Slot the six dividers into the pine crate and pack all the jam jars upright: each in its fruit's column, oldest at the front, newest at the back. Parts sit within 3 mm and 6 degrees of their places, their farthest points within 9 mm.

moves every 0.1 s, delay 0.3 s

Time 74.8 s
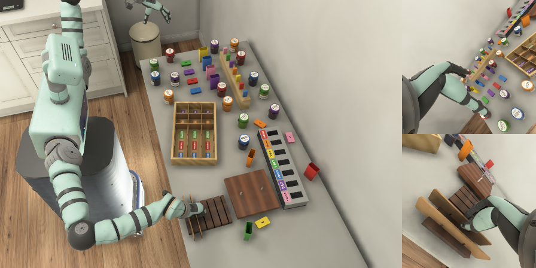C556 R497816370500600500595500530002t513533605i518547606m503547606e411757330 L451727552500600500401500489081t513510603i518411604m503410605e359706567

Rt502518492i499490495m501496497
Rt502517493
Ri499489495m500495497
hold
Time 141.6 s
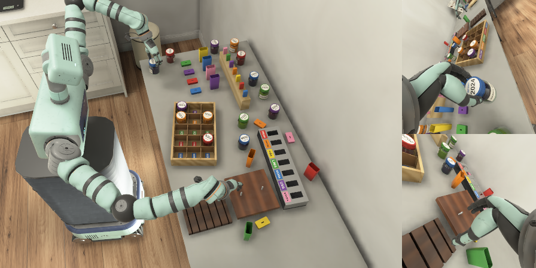C556 R528793384500600500580500559072t512497605i518581605m503582605e440761354 L443783548500600500428500569039t512489604i518436606m503438605e360727583

L522498451
L519498448
L517498448
L516498449
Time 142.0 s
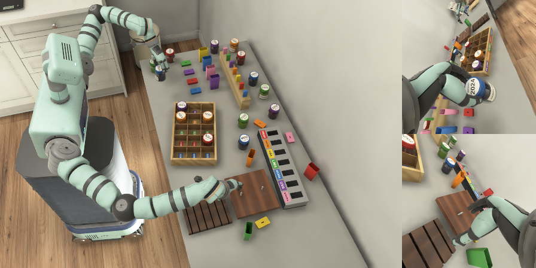C556 R528793384500600500580500559072t512497605i518581605m503582605e440761354 L454780530499600501428499569039t512489604i518436605m503438605e384753588

L516499450
L515499450
L514499450
L512500449
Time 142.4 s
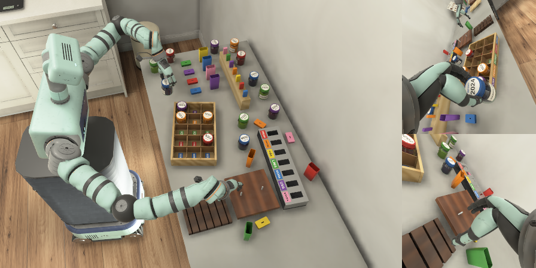C556 R528793384500600500580500559072t512497605i518581605m503582605e440761354 L463780507499600501428499569039t512489604i518436605m503438605e408758578

L511500448
L510499449e531504459
L508499450
L507500449
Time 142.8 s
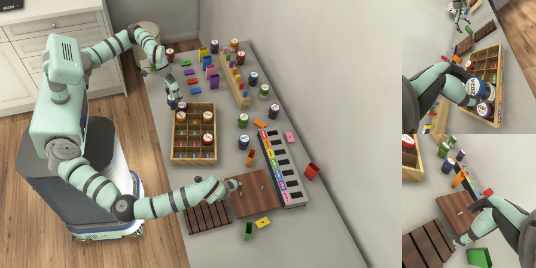C556 R528793384500600500580500559072t512497605i518581605m503582605e440761354 L471780485499600501428499569039t512489604i518436605m503438605e425758562

L507500449
L505501450
L504502451
L503508462
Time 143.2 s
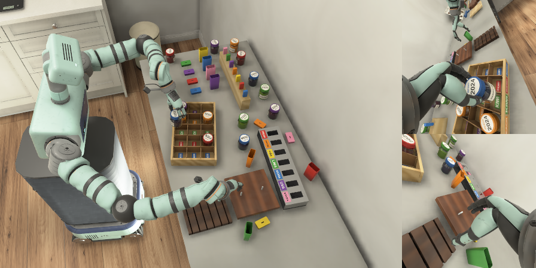C556 R528793384500600500580500559072t512497605i518581605m503582605e440761354 L475780462499600501428499569039t512489604i518436605m503438605e437757542

L502514476
L500511489
L499505498
hold
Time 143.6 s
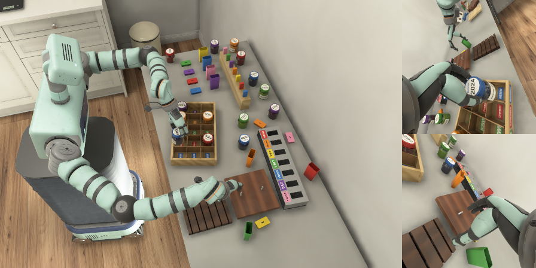C556 R528794383500600500580500559072t512497605i518581605m503582605e440761354 L478782442500600501428499569039t512489604i518436605m503438605e441757526

hold
hold
L499498501500500499500
L499502502
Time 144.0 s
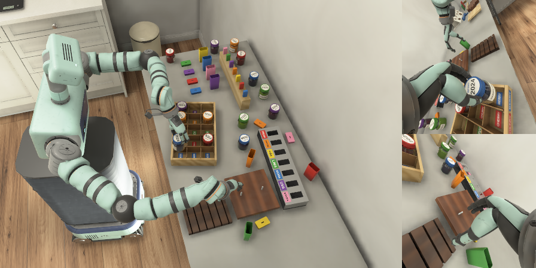C556 R528793384500600500580500559072t512497605i518581605m503582605e440761354 L478785440500600500428499569039t512489604i518436605m503438605e441758526

L499511503499500501500
L500521504
L500531503499500501500
L499535501
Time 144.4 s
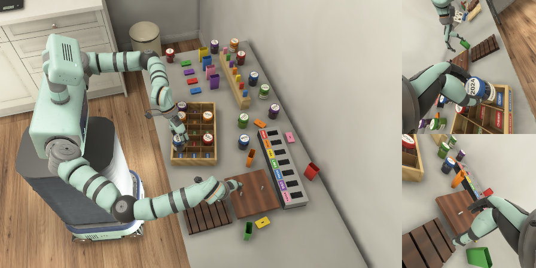C556 R528793384500600500580500559072t512497605i518581605m503582605e440761354 L478787440500600500428500569039t512489604i518436605m503438605e441760526

L498531501
L498523501e496522501
L498516501m501508497
L499509501
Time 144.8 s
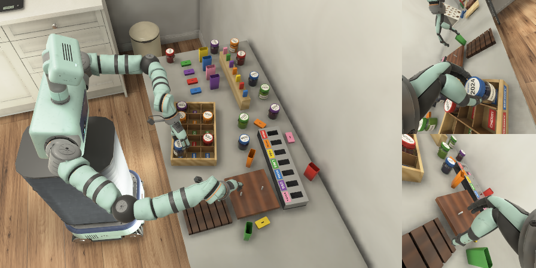C556 R528793384500600500580500559072t512497605i518581605m503582605e440761354 L479801441498600499428499569039t512489604i518436605m503438605e440770527

L499503501
hold
hold
hold
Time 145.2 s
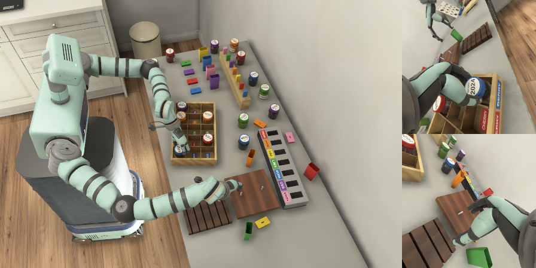C556 R528793384500600500580500559072t512497605i518581605m503582605e440761354 L479808441499600499428500569039t512489604i518436605m504438605e439774527

Lt501487499i499508499m500505499
Lt500498500i500501500m500501500
Lt500501500i500499500m500499500
Lt500501500i500498500m500498500
Lt500502500i500498500m500498500
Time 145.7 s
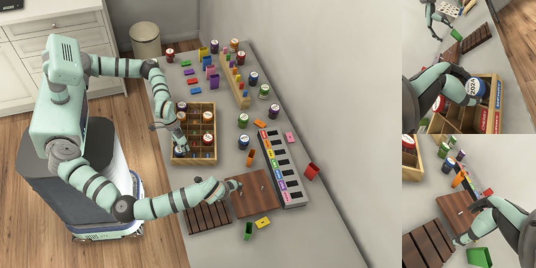C556 R528793384500600500580500559072t512497605i518581605m503582605e440761354 L479808441499600499428500569041t513490605i518435606m503438605e439774527

L499499501t500502500i500498500m500497500
Lt500506500i500493500m500491500
Lt500509500i500489500m500487500
Lt500507500
Lt500503500
hold
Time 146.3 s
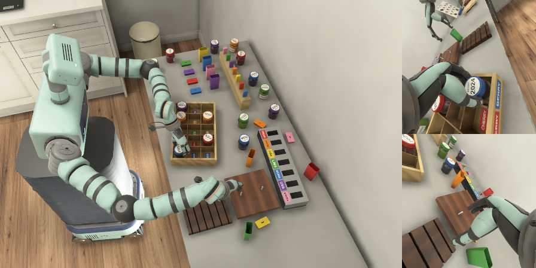C556 R528793384500600500580500559072t512497605i518581605m503582605e440761354 L479808441499600499428500569051t513494605i518430606m503431605e439774527

hold
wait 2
L499496501
L499490502
L498481504
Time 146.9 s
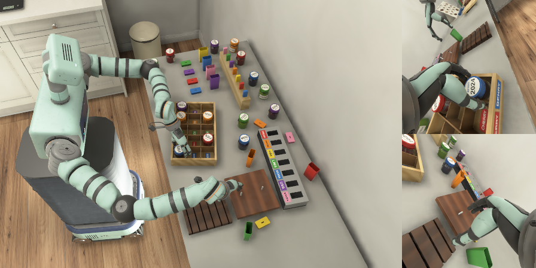C556 R528793384500600500580500559072t512497605i518581605m503582605e440761354 L479808441499600499428500569064t512499605i518422606m503423605e439774527

L498471510
L497468520
L497476536500499500500
L496485547500498500500
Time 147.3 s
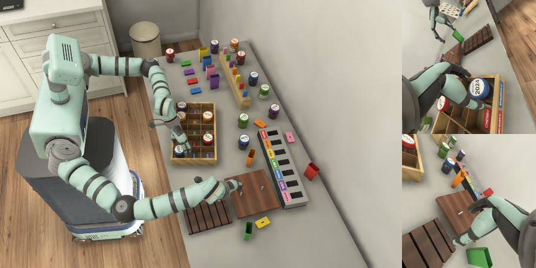C556 R528793384500600500580500559072t512497605i518581605m503582605e440761354 L479801443499600499428500569064t512499605i518422606m503423605e440770529

L495493552500498500500
L494497552500498500500
L493499552
L492499552501498500500
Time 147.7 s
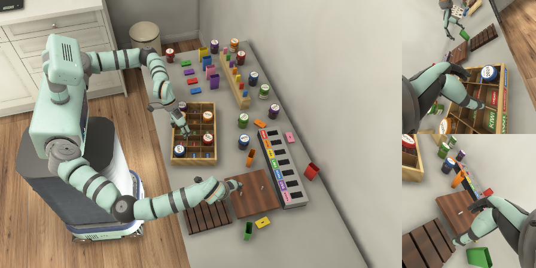C556 R528793384500600500580500559072t512497605i518581605m503582605e440761354 L477794461499600499426501567064t512499605i518422606m503423605e435766545

L491499553
L490499553501498501500
L489499552
L487500552500498500500e463499533
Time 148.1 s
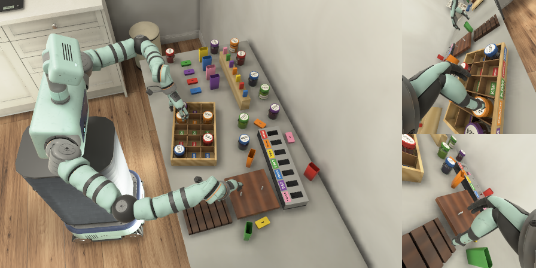C556 R528793384500600500580500559072t512497605i518581605m503582605e440761354 L474793484500600499424501566064t512499605i518422606m503423605e423766564

L486500551500498500500e461498530
L486499551
L485499551501498501500
L483499550
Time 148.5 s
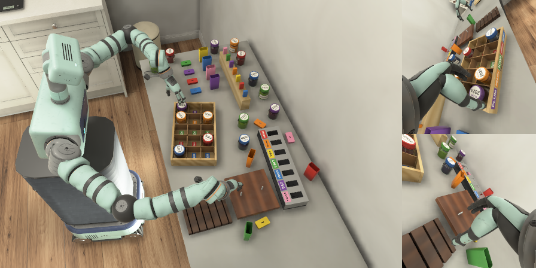C556 R528793384500600500580500559072t512497605i518581605m503582605e440761354 L468794506500600499423501563064t512499605i518422606m503423605e406764579

L482499549501498500500
L482499549
L481499549500498500500
L479499548
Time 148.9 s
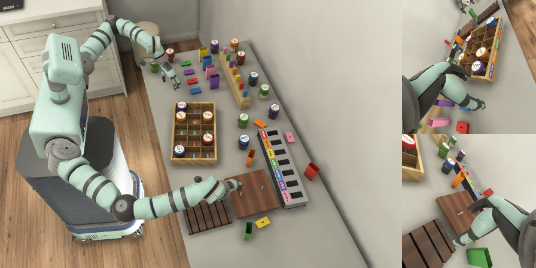C556 R528793384500600500580500559072t512497605i518581605m503582605e440761354 L461794528500600499421500561064t512499605i518422606m503423605e385757588

L478499547501499501500
L477499546501498501500
L476499546
L476498547501498499500e479472486
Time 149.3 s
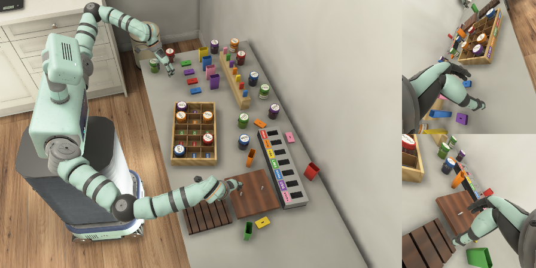C556 R528793384500600500580500559072t512497605i518581605m503582605e440761354 L452794549500600499420500559064t512499605i518422606m503423605e366738588

L475499546e479491494
L476504540500499500500e484502499
L483512528e492507503
L490514515501500501500e499509505
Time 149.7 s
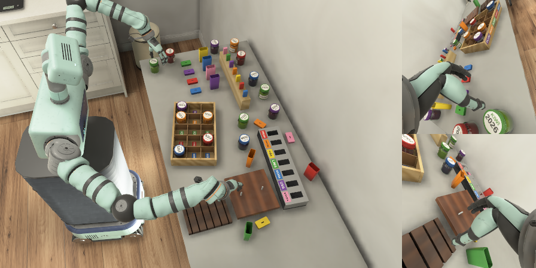C556 R528793384500600500580500559072t512497605i518581605m503582605e440761354 L441794569501600500417501556064t512499605i518422606m503423605e355723581

L495508505
hold
hold
hold
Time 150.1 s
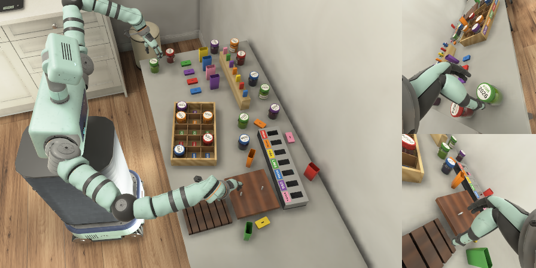C556 R528793384500600500580500559072t512497605i518581605m503582605e440761354 L436799578501600500417501556064t512499605i518422606m503423605e352726582

hold
hold
L499499499
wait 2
L499504499i500501500m500502500
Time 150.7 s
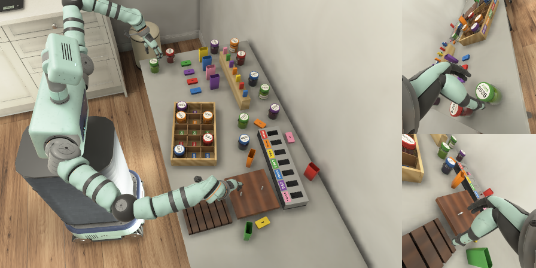C556 R528793384500600500580500559072t512497605i518581605m503582605e440761354 L436799578500600500417500556064t512499605i518422606m503423605e352726582

L499511499t500496500i500504500m500505500
L499516499m500505500
L499518500i500504500m500505500
L499517500t500496500i500504500m500505500
L499513499i500504500m500505500
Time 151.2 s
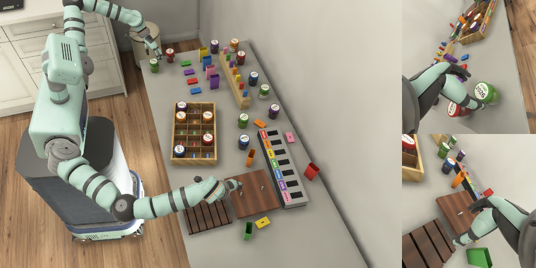C556 R528793384500600500580500559072t512497605i518581605m503582605e440761354 L436803577500600500417500556060t513497605i518425606m503426605e354727583

L499506500t500496500i500504500m500505500
Lt500497500i500504500m500505500
Lt500496500i500505500m500505500
L498498499t500496500i500505500m500505500
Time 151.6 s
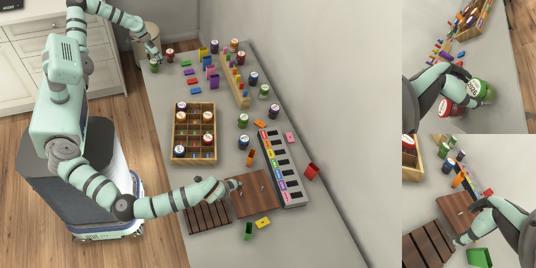C556 R528793384500600500580500559072t512497605i518581605m503582605e440761354 L437810577500600500417500556050t513493605i518429606m503432605e356730584

Lt500501500i500505500m500505500
Li500506500m500501500
Lt501493499i499504499m500502499
Lt501483498i499507498m500503499
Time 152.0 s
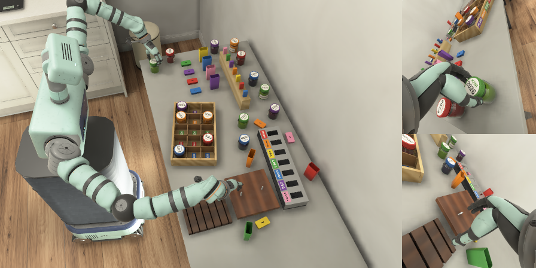C556 R528793384500600500580500559072t512497605i518581605m503582605e440761354 L436810578500600500417500556043t512491605i518434606m503437605e356729584

Lt502476496i499511497m500506498
Lt501479497
Lt501478496i500514497m500508498
L499497499
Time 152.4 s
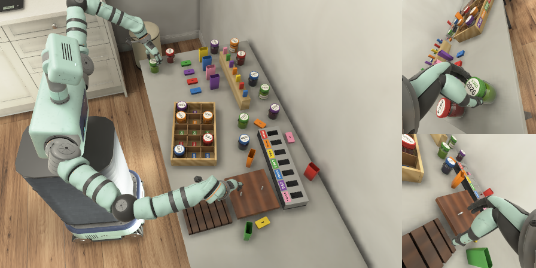C556 R528793384500600500580500559072t512497605i518581605m503582605e440761354 L436810578500600500417500556040t513489604i518436605m503438605e356729584

L499491499
L499483500
L499472500
L499461499
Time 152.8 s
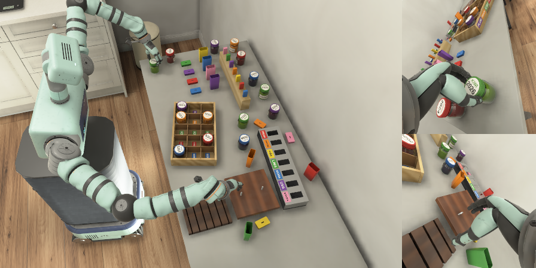C556 R528793384500600500580500559072t512497605i518581605m503582605e440761354 L436809577500600500417500556039t512489604i518436605m503438605e355729584

L500453497500501500500e489497496
L502450494500502500500e491502499
L509458484499502500500
L518469472499502500500
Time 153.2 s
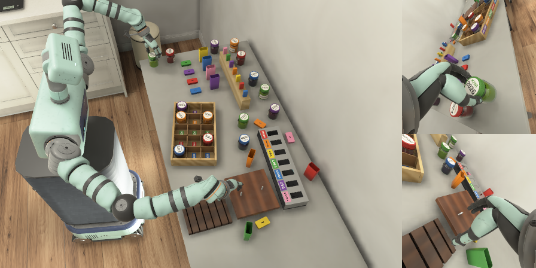C556 R528793384500600500580500559072t512497605i518581605m503582605e440761354 L437793577500600500417500556039t512489604i518436605m503438605e351725581

L524483462500502500500
L527494457500502500500
L527498456
L527498456499501499500
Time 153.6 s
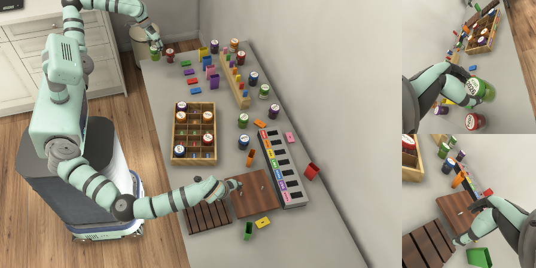C556 R528793384500600500580500559072t512497605i518581605m503582605e440761354 L444780566500600500419500559039t512489604i518436605m503438605e354728583

L526498456499502499500
L527498456500502499500
L527498456500502500500
L527498456
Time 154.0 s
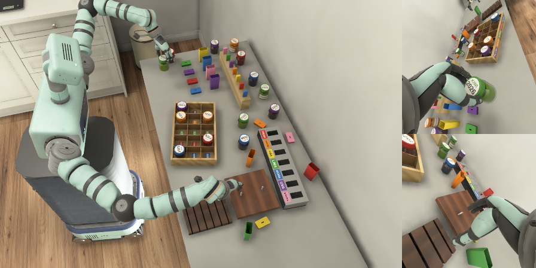C556 R528793384500600500580500559072t512497605i518581605m503582605e440761354 L457780547500600500421500561039t512489604i518436605m503438605e371740588

L527498456499502499500
L526498456499502499500
L526498456500502499500
L526498456
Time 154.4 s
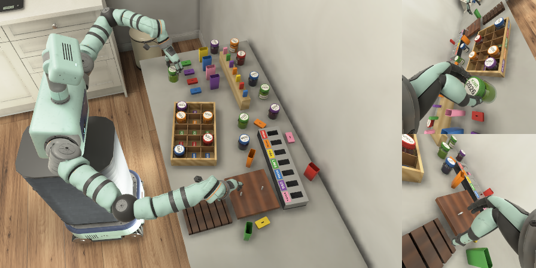C556 R528793384500600500580500559072t512497605i518581605m503582605e440761354 L470780529499600500423500563039t512489604i518436605m503438605e394750585

L527499457500502500500
L527499457
L527499457500502499500
L526498457
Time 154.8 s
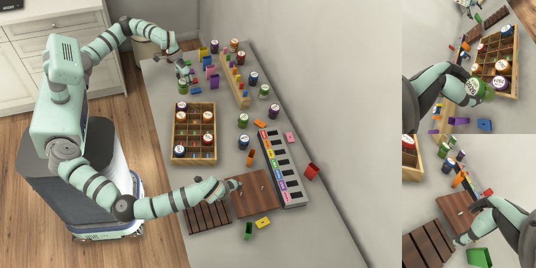C556 R528793384500600500580500559072t512497605i518581605m503582605e440761354 L483780509499600500424499565039t512489604i518436605m503438605e414754573

L526499457499502499500
L526499458499502499500
L526500459500502499500
L525502461
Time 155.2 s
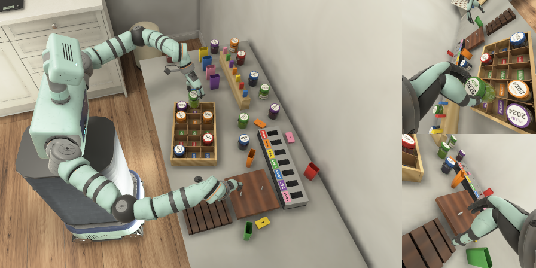C556 R528793384500600500580500559072t512497605i518581605m503582605e440761354 L496780490499600500426499567039t512489604i518436605m503438605e429755557

L519508471500501499500
L511513482
L504509493499501499500
hold
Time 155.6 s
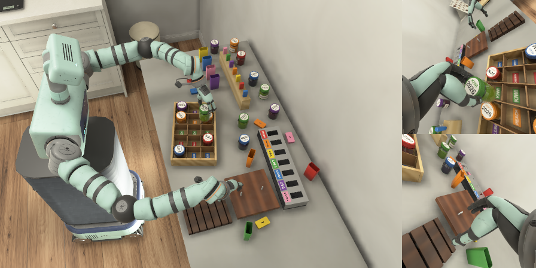C556 R528794384500600500580500559072t512497605i518581605m503582605e440761354 L507782473499600501428499569039t512489604i518436605m503438605e438755538

L499498502
hold
L499500501
L500508502
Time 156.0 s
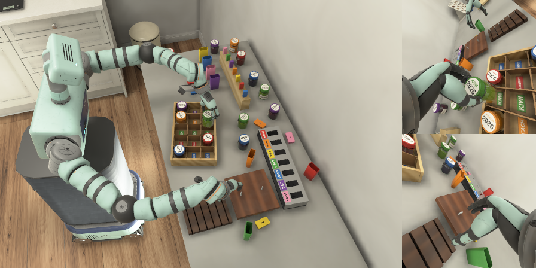C556 R528793384500600500580500559072t512497605i518581605m503582605e440761354 L509785471500600500428500570039t512489604i518436605m503438605e439757536

L500518503500499500500
L500529503
L499535502
L498533501
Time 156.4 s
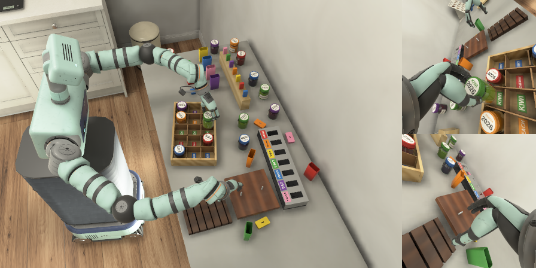C556 R528793384500600500580500559072t512497605i518581605m503582605e440761354 L509790472500600500428500569039t512489604i518436605m503438605e439759536

L498527501
L498519501
L498511501
L498504501
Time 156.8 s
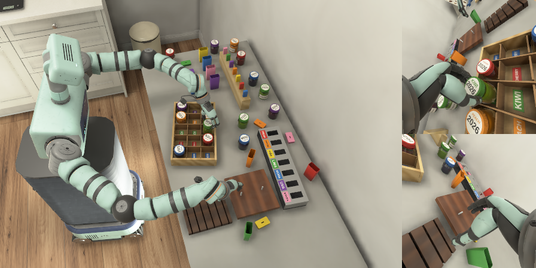C556 R528793384500600500580500559072t512497605i518581605m503582605e440761354 L510804472500600500428500569039t512489604i518436605m503438605e438768537

hold
hold
L499499501t501489499i499507499m501504499
Lt501500500i500501500m500501500
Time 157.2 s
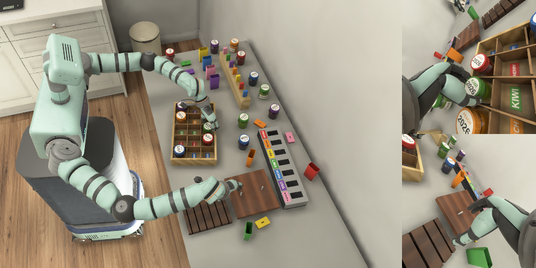C556 R528793384500600500580500559072t512497605i518581605m503582605e440761354 L509808472500600500428500569039t512489604i518436605m503438605e438770537

Lt500501500i500499500m500499500
Lt500501500i500498500m500498500
L498499501t499501500i500498500m500497500
Lt500502500i500497500m500497500
Lt500507500i500492500m500490500
Lt500508500i500489500m500487500
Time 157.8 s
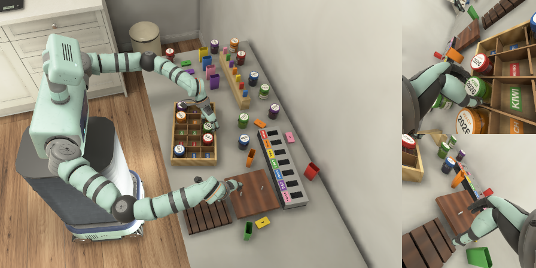C556 R528793384500600500580500559072t512497605i518581605m503582605e440761354 L510808472500600500428500569043t513491605i518434605m503437605e438770537

Lt500506500
hold
hold
hold
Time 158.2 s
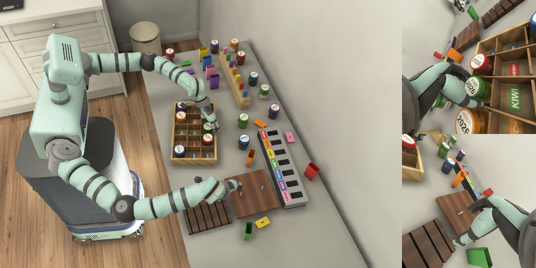C556 R528793384500600500580500559072t512497605i518581605m503582605e440761354 L509808472500600500428500569060t512498605i518425605m503426605e438770537

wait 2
L499494501
L498488502
L496479506
L494470512e499483510
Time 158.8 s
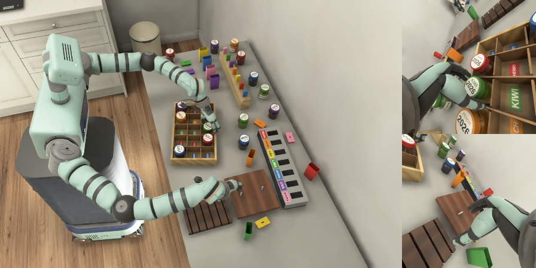C556 R528793384500600500580500559072t512497605i518581605m503582605e440761354 L509808472500600500428500569064t512499605i518423605m503422605e438770537

L490470524
L484477537
L480486547
L479494550
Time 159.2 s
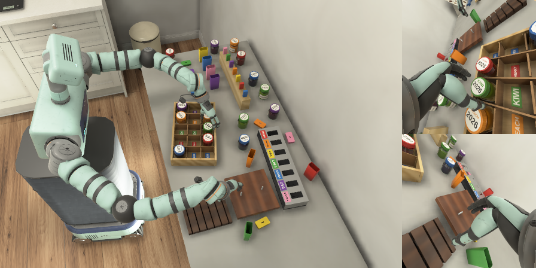C556 R528793384500600500580500559072t512497605i518581605m503582605e440761354 L508798476500600500428500569064t512499605i518422605m503422605e436763543

L480498550
L480499550
L479499550
L479499550
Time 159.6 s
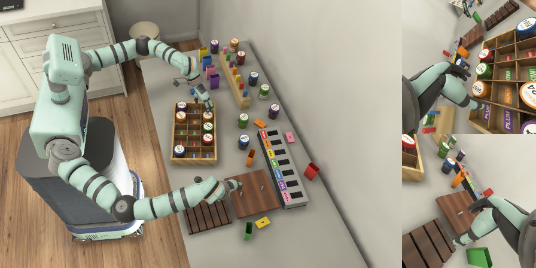C556 R528793384500600500580500559072t512497605i518581605m503582605e440761354 L500794495501600500428501569064t512499605i518422605m503422605e426763561

L479500550
L479500551
L479499551
L479499550
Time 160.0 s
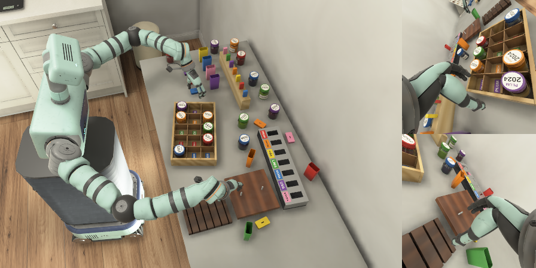C556 R528793384500600500580500559072t512497605i518581605m503582605e440761354 L491793517501600500428501569064t512499605i518422605m503422605e412762575

L480499549
L480499549
L480499549
L479499548
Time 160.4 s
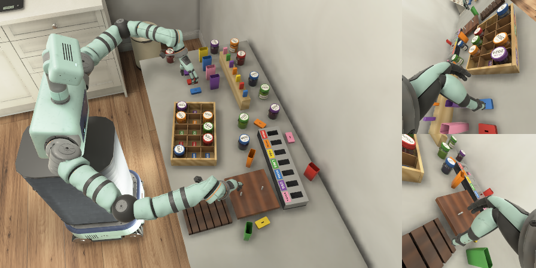C556 R528793384500600500580500559072t512497605i518581605m503582605e440761354 L481794538501600500428501569064t512499605i518422605m503422605e397760584

L479499549
L480499548
L480499548
L479498548e485490502
